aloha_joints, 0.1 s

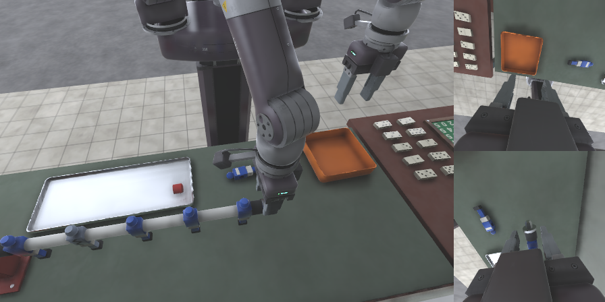R joints -20 54 13 69 0 43 -70, 533 -18 966, 1 0 -100, 100 0 1, 46. L joints 9 10 24 121 0 24 -9, 351 235 1054, 1 0 -100, 0 -100 0, 56. Torso joints 818. Base. Camera 733 -126 1390, -62 9 -78, 16 99 -2
[0.156, 0.181, 0.423, 2.107, 0.000, 0.422, -0.156, 0.60, -0.346, 0.950, 0.235, 1.200, 0.003, 0.748, -1.226, 0.49, 0.818, 0.000, 0.000, 0.000]

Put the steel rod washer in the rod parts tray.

[0.156, 0.181, 0.423, 2.108, 0.000, 0.422, -0.156, 0.60, -0.347, 1.018, 0.251, 1.164, 0.003, 0.698, -1.226, 0.49, 0.818, 0.000, 0.000, 0.000]
